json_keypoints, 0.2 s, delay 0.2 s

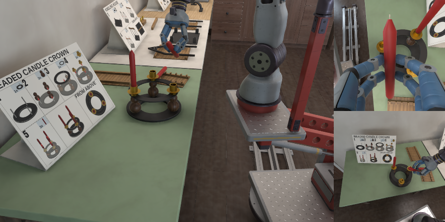R 638 -99 240, 17 50 -85, 94 -33 0, 15, tips 18 -14 146, 18 17 146, -18 17 146, -18 -15 146. Base. Camera 723 1045 644, -4 -85 -52, -100 5 0
{"arm": {"points": [617.7, -158.3, 341.6, 621.6, -92.9, 239.6, 655.1, -104.6, 239.5], "thumb": [18.5, -14.3, 146.2], "index": [18.4, 17.1, 146.3], "middle": [-18.4, 16.6, 146.5], "ring": [-18.4, -15.0, 146.0]}, "base": [0.0, 0.0, 0.000]}

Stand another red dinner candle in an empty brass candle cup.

{"arm": {"points": [618.7, -142.5, 276.4, 633.4, -27.7, 243.2, 653.7, -32.1, 243.4], "thumb": [18.4, -1.5, 140.7], "index": [18.4, -3.3, 137.8], "middle": [-18.4, -3.7, 137.9], "ring": [-18.4, 3.7, 138.1]}, "base": [-0.1, -0.1, 0.000]}
